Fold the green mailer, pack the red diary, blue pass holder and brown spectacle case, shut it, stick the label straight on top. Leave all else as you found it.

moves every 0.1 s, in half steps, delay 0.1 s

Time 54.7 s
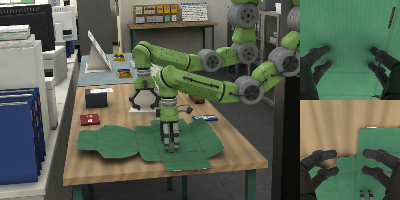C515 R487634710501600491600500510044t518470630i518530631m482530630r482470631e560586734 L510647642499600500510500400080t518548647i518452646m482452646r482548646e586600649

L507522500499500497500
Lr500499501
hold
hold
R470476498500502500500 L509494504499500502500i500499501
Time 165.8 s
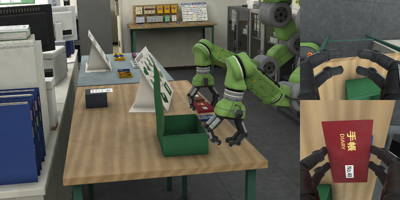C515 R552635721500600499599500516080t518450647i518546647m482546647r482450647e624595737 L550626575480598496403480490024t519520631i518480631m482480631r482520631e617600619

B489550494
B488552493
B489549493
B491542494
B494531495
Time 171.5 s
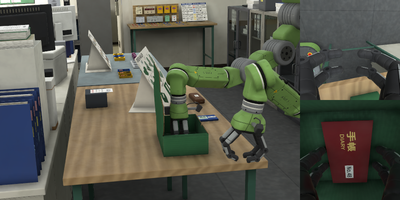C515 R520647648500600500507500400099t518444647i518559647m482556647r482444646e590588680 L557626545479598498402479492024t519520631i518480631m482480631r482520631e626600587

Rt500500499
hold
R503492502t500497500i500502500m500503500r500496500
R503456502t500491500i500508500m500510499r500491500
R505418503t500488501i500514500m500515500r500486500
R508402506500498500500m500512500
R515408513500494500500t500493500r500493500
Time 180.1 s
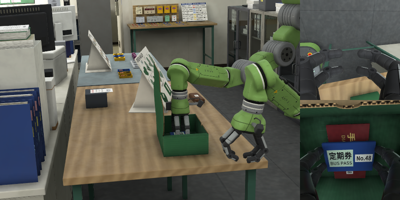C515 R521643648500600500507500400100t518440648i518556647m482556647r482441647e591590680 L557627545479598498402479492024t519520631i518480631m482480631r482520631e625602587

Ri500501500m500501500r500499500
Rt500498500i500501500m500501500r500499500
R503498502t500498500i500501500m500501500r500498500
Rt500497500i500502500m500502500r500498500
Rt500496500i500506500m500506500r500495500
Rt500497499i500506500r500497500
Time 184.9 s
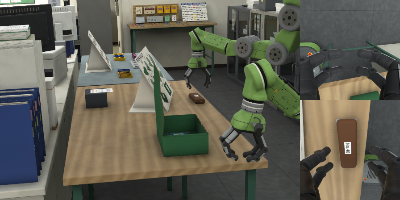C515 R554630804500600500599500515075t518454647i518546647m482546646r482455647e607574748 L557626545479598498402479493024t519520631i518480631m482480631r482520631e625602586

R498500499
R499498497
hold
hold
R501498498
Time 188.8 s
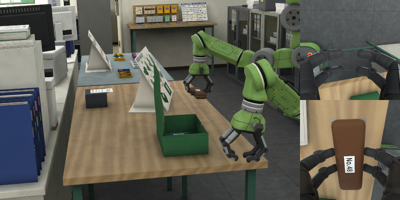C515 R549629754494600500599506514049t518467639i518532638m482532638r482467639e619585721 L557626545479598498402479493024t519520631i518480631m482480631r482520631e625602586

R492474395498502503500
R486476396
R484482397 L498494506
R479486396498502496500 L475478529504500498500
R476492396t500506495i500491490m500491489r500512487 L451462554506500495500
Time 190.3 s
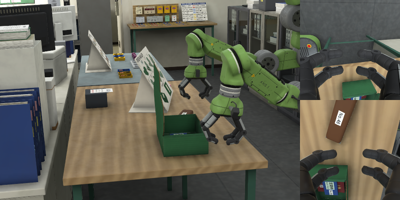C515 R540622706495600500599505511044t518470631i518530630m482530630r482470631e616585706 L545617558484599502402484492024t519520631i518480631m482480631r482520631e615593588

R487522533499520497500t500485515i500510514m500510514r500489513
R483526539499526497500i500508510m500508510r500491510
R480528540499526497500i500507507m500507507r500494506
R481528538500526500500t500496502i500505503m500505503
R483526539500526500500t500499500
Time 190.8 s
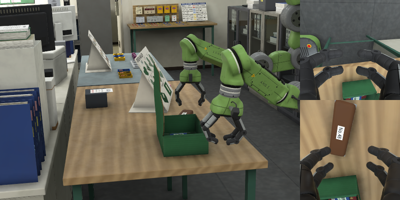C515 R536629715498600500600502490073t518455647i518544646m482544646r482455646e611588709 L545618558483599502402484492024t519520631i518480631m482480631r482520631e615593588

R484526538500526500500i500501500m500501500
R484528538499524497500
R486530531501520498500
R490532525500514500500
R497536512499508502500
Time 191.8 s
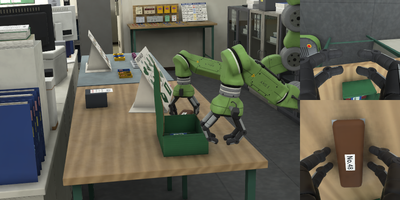C515 R531648726500600500594500466071t518456645i518544645m482544645r482456646e606596713 L545617558483599502402484492024t519520631i518480631m482480631r482520631e615593588

R502504501t500512487i500489487m500489487r500512486
R502504501t500508496i500499501m500499501r500501501
R502504501t500504503i500494503m500493503r500507503
Rt500508503i500484501m500484501r500514502
R503502499t500510500i500478495m500479495r500520496
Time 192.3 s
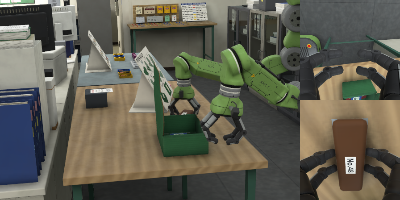C515 R530649726500600500594500466050t518468637i518534637m482534637r482467638e606597713 L545617558484599502402484492024t519520631i518480631m482480631r482520631e615593588

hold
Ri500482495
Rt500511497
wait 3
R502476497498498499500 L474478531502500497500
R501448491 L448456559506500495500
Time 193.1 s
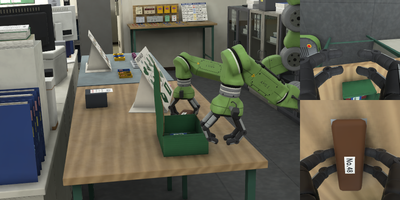C515 R531649726500600500594500466048t518468638i518532637m482532637r482467639e606598713 L545617559484599503402484492024t519520631i518480631m482480631r482520631e615593588

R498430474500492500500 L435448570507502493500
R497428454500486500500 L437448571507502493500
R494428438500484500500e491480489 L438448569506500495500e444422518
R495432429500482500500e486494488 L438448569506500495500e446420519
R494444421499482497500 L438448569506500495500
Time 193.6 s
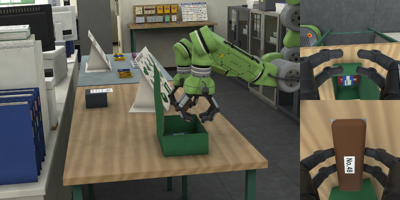C515 R529631715499600500597501476048t518467639i518532637m482532637r482467639e604591710 L527604577491599509401492492024t519520631i518480631m482480631r482520631e602575591

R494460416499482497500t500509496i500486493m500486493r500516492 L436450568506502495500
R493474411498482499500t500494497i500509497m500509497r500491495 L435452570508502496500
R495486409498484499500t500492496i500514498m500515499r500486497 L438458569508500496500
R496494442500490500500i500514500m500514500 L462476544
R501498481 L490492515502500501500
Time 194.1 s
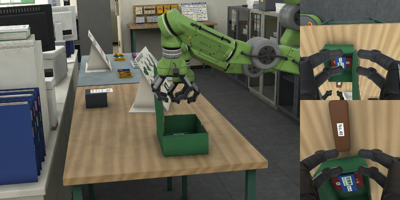C515 R528623692500600500600500492037t518472632i518525631m482525631r482475631e600586701 L510592596498599515400499493024t519520631i518480631m482480631r482520631e584557597

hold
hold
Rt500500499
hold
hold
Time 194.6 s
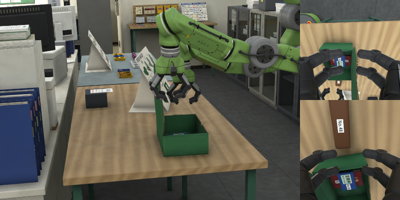C515 R528623691500600500600500492044t518470631i518530631m482530631r482471631e600586700 L509592596498599515400499493024t519520631i518480631m482480631r482520631e583556597

Rt500498503i500503503m500503503r500497503
Rt500487512i500514512m500514512r500486512
Rt500470516i500530516m500530516r500469516
Rt500462512i500538512m500538512r500462512
Rt500471505i500526506m500526506r500474506
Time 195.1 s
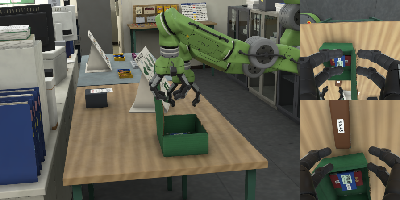C515 R528623691500600500600500492085t518450645i518550645m482550645r482449645e600586700 L509592596497599515400499493024t519520631i518480631m482480631r482520631e583556597

Rt500484500r500487501
Ri500506499m500506499r500494499
Ri500504499m500504499r500496499
Rt500501500i500501499m500501499r500499499
R500508514t500509500i500494500m500493500r500506500
R493520534t500513500i500488500m500488500r500512500e495500514 Le496502499
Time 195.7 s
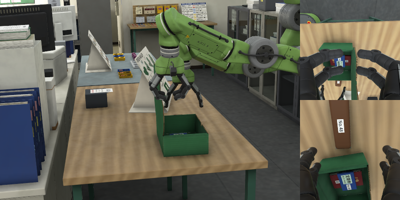C515 R528623691500600500600500492126t518427647i518573647m482573647r482427647e600586700 L509592596498599515400499493024t519520631i518480631m482480631r482520631e583556597

R489528548500498500500t500512500i500488500m500488500r500512500
R489528551t500508500i500489500m500489500r500511500 L503498502
R492530548t500505500i500489500m500488500r500511500
R491530542t500504500i500489500m500488500r500511500
R494536530t500505500i500489500m500488500r500511500
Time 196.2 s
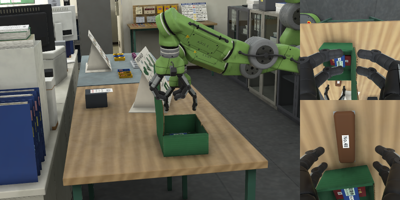C515 R525631702500600500600500493098t518443647i518556647m482556647r482444647e599589705 L509592596498599515400499493024t519520631i518480631m482480631r482520631e583557597

R499540516t500507500i500489500m500488500r500511500
R501540506t500508500i500489500m500488500r500511500
R502536501t500508500i500489500m500488500r500511500
R503532499t500509500i500488500m500488500r500512500
R503526499t500509500i500490500m500495500r500511500
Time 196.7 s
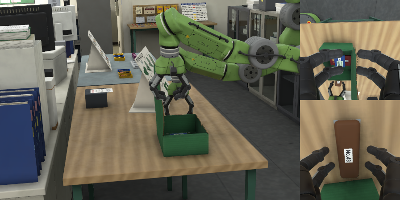C515 R523641707500600500600500493071t518452647i518540647m482538647r482460647e599594706 L509592596498599515400499493024t519520631i518480631m482480631r482520631e583557597

R503524499t500509500i500495500m500495500r500501500
R503522499t500511500i500496500m500500499
R503516502t500501499i500496499m500495499r500505499
R502506501t500504498i500488497m500488497r500514497
Rt500509498i500480495m500479495r500522495
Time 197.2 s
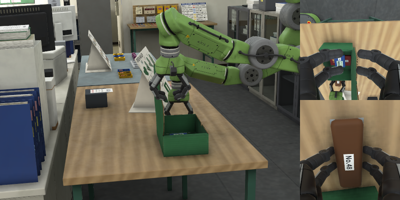C515 R523647707500600500600500493051t518464647i518532647m482533646r482465647e600596706 L509592596498599515400499493024t519520631i518480631m482480631r482520631e583557597

Rt500513498i500478494m500477494r500524494
Rr500524494
Rm500479495
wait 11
R503482499
R503462499
R499446497499498502500
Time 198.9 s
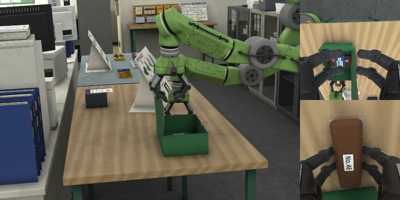C515 R523647707500600500600500493049t518464646i518529646m482530646r482466646e600596706 L509592596498599515400499493024t519520631i518480631m482480631r482520631e583557597

R502440494500496500500
R501434491500496500500
R500434490500496500500
R500434490500494500500
R501438491
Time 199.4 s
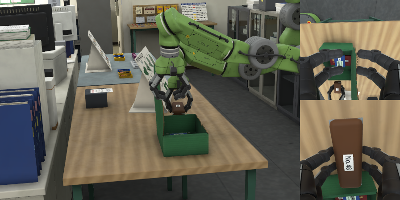C515 R523631705499600500600501496049t518464646i518529646m482530646r482466646e598589706 L509592596498599515400499493024t519520631i518480631m482480631r482520631e583557597

R502460494499498497500
hold
R502496501
hold
hold
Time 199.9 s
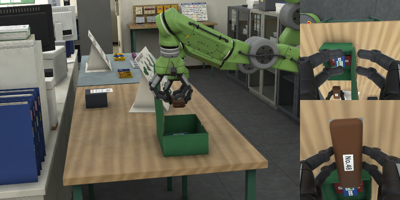C515 R523622704500600500600500498049t518464646i518529646m482530646r482466646e597583705 L509592596498599515400499493024t519520631i518480631m482480631r482520631e583557597

hold
R504498501
R506498502
hold
hold
hold
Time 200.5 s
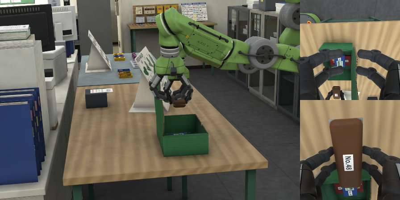C515 R523622704500600500600500498049t518464646i518529646m482530646r482466646e597583705 L509592596498599515400499493024t519520631i518480631m482480631r482520631e583557597

R502498458500498500500
R503498417500496500500
R503496400502494501500
R503496400
R502498402499496502500
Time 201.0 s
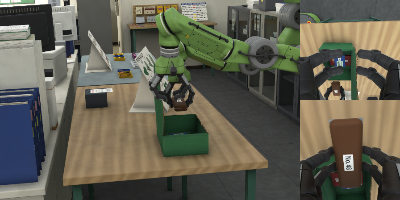C515 R523622687500600501600500501049t518464646i518529646m482530646r482466646e597583700 L509592596498599515400499493024t519520631i518480631m482480631r482520631e583557597

R501498403497496501500
R502498405497496501500
R502498405499494502500
R503502410
R504508420500496500500
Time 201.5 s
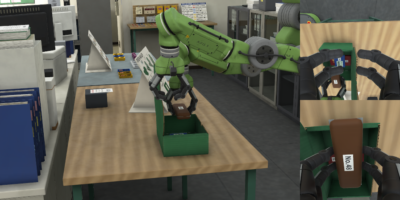C515 R523623661500600501600500506049t518464646i518529646m482530646r482466646e594583688 L509592596497599515400499493024t519520631i518480631m482480631r482520631e583557597

R503518439e489498470
R501528460e494506481
R499542480e500516493
R499550494
R497548501
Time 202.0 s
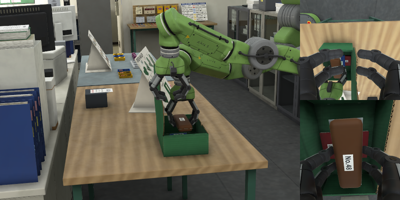C515 R523630648501600501600499507049t518464646i518529646m482530646r482466646e592584680 L509592596497599515400499493024t519520631i518480631m482480631r482520631e583557597

R499542502
R501534503
R503526502499498502500t500509498i500485496m500484496r500519496
R503514502t500503499i500495499m500495499r500507499
Rt500499500i500501500m500501500r500499500
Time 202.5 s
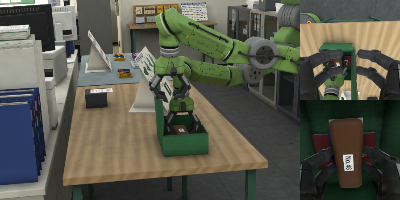C515 R523641648500600500600500508049t518464646i518529646m482530646r482466647e592588681 L509592596497599515400499493024t519520631i518480631m482480631r482520631e583557597

Rt500499500i500501500m500501500r500499500
Rt500498500i500502500m500502500r500498500
Rt500498500i500502500m500502500r500498500
Rt500495500i500506500m500506500r500496500
Rt500497500i500508500m500507500
Rt500499500r500498500
hold
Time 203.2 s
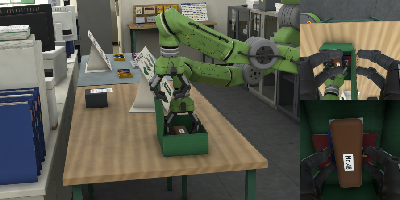C515 R523641648500600500600500508061t518459646i518536646m482536646r482461647e593589681 L509592596498599515400499493024t519520631i518480631m482480631r482520631e583557597

hold
hold
R503466502
R503434502
R507416507
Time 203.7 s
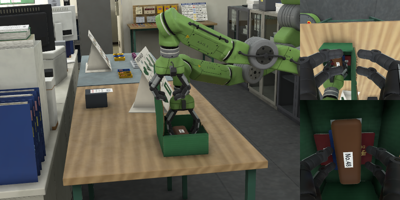C515 R523637648500600500600500508064t518459646i518539646m482539646r482460647e593588681 L509592596498599515400499493024t519520631i518480631m482480631r482520631e583557597

R514416515
R522430539501500503500
R529444564500500507500
R533452579500500507500
R532458578500500507500
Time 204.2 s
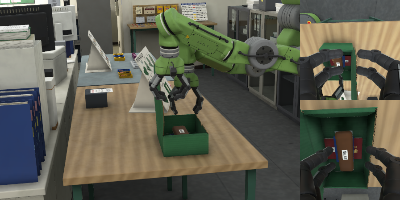C515 R527620656496600500600504508064t518459646i518539646m482540646r482460647e597582685 L509592596498599516400499493024t519520631i518480631m482480631r482520631e583557597

R521474551
hold
hold
R500500500
hold
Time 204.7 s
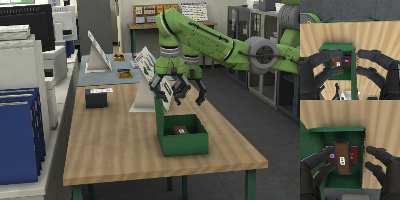C515 R530614666493600499599507508064t518459646i518539646m482540646r482460647e602581691 L509592596498599515400499493024t519520631i518480631m482480631r482520631e583557597

hold
R505498503
R505498503
hold
hold
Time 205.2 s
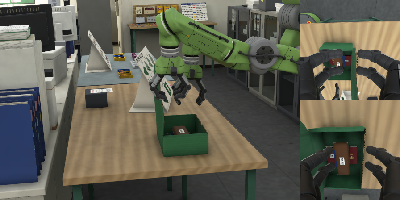C515 R531614667493600499599507508064t518459646i518539646m482540646r482460647e603581691 L509592596498599515400499493024t519520631i518480631m482480631r482520631e583557597

hold
Rt500496502i500506502m500505502r500495501
Rt500485503i500516503m500516503r500484502
Rt500474501i500527501m500527501r500473501
Rt500472499i500528499m500528499r500471499
Rm500520498
Ri500510498m500510498
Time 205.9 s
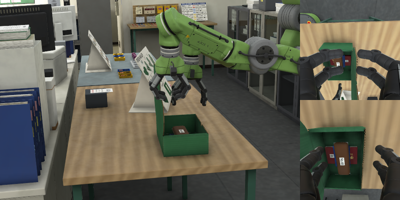C515 R531614667493600499599507508113t518435648i518564649m482564649r482436649e603581691 L509592596498599515400499493024t519520631i518480631m482480631r482520631e583557597

Rt500497499
Rt500499499
R502496508t500505500i500498500m500498500r500502500
R496478538498502503500t500506500i500495500m500495500r500504500
R489460573494502505500
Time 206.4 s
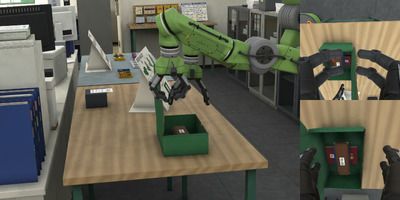C515 R531614667493600500599507508126t518427647i518573647m482573647r482427647e603581691 L509592596498599515400499493024t519520631i518480631m482480631r482520631e583557597

R488452589492500509500t500503500i500496500m500496500r500504500
R488452591493500507500t500503500i500496500m500496500r500504500
R483454585494500505500m500496500
R475456575493500503500t500502499i500497499m500496499r500503499
R461462553493500500500t500502499i500497499m500496499r500503499
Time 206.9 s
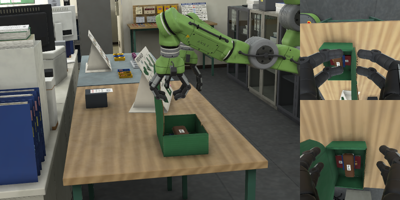C515 R527603686487599494599513506116t518434647i518566647m482566647r482433647e603576701 L509592596497599515400499493024t519520631i518480631m482480631r482520631e583557597

R447468531493500495500t500503500i500496500m500496500r500503500
R430476510494500491500t500504500i500495500m500495500r500505500
R418482492494498488500t500504500i500495500m500494500r500505500
R418486482495498487500i500495500
R424488477495500487500t500503500i500495500m500495500r500505500
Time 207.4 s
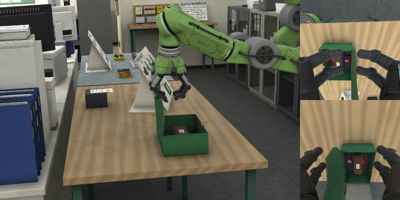C515 R510595695494599486600507507104t518439646i518560647m482558647r482440647e585563705 L509592596497599515400498493024t519520631i518480631m482480631r482520631e583557597

R441488479494500491500t500503500i500495500m500495500r500505500
R474492489t500503500i500495500m500494500r500505500
R498496496t500504500i500495500m500495500r500505500
Rt500504500i500495500m500495500r500505500
Rt500504500i500495500m500494500r500505500
